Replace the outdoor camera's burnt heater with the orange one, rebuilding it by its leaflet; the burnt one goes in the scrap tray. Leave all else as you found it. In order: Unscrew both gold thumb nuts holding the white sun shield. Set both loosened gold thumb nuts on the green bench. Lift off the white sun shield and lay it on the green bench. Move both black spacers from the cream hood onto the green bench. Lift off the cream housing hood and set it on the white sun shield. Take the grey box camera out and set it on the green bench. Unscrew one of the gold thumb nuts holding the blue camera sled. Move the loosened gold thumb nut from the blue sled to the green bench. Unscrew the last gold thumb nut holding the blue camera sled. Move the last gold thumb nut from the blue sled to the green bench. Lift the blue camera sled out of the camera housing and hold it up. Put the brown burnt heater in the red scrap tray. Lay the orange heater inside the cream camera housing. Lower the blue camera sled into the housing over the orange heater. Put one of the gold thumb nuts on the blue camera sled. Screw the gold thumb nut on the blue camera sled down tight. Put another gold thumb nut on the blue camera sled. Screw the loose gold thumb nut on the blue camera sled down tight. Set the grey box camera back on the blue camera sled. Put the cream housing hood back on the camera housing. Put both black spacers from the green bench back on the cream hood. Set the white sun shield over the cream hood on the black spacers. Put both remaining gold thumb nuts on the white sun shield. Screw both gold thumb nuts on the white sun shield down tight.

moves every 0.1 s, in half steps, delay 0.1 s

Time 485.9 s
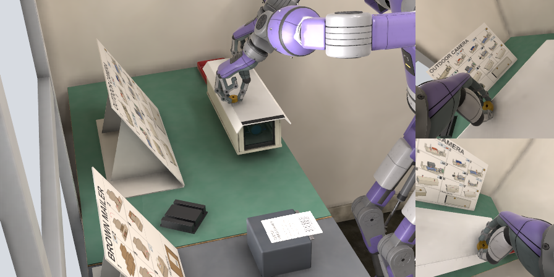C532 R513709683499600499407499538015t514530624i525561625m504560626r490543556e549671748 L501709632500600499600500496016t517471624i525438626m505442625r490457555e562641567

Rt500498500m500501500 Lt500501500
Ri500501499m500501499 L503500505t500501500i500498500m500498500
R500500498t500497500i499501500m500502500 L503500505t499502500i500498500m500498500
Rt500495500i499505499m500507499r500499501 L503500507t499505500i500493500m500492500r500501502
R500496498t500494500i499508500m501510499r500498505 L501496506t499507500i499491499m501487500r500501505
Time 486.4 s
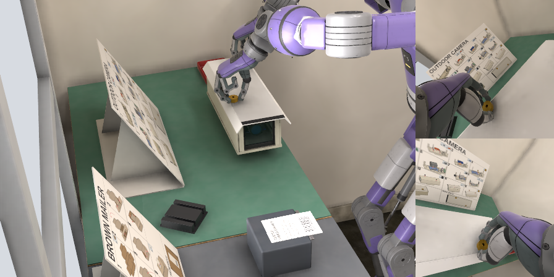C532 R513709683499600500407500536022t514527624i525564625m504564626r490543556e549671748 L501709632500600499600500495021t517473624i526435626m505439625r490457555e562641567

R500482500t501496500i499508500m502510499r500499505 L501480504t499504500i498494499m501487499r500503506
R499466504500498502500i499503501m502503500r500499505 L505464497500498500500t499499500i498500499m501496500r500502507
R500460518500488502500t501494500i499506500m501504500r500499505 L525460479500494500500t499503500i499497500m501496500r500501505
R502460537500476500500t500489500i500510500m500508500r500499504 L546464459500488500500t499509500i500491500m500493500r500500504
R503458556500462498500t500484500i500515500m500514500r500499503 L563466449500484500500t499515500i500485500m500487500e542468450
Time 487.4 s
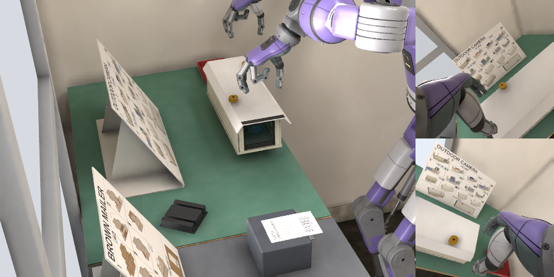C532 R513691703500600500401500490070t515504624i524589625m506589625r490540566e579654771 L524693616499600500599501512070t515496624i524411626m506411625r490460566e580631548

R501478531500478502500 L568470446499484498500e563480459
R499492512 L558474454500486498500
L533484473500492498500
hold
L500500500
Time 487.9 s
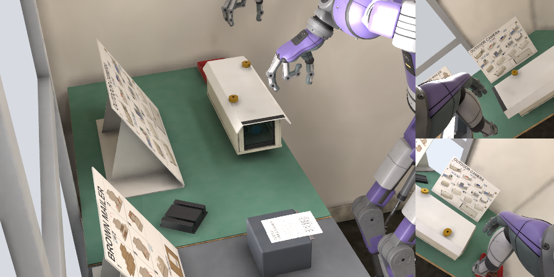C532 R513687709499600499403498477070t515504624i524589625m506589625r490540566e585652773 L537687605500600501597500522070t515496624i524411626m506411625r490460566e591629541

hold
hold
hold
hold
R502502500
hold
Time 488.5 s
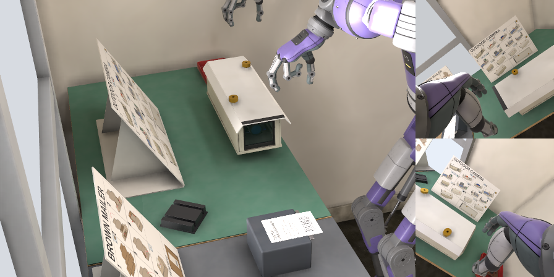C532 R513687709499600499403498477070t515504624i524589625m506589625r490540566e585652773 L537687605500600500597500522070t515496624i524411626m506411625r490460566e591629541

hold
hold
hold
hold
hold
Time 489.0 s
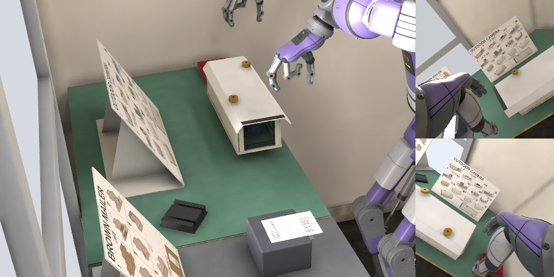C532 R514687709499600499403499477070t515504624i524589625m506589625r490540566e585652773 L537687605500600500597500522070t515496624i524411626m506411625r490460566e591629541

hold
hold
hold
hold
hold
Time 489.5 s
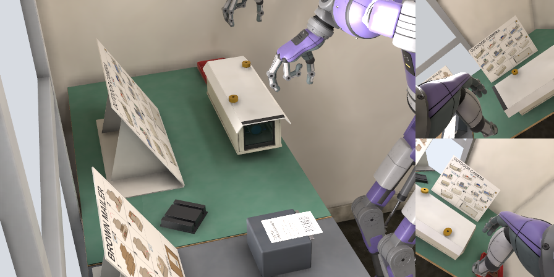C532 R514687709499600499403498477070t515504624i524589625m506589625r490540566e585652773 L537687605500600500597500522070t515496624i524411626m506411625r490460566e591629541

done
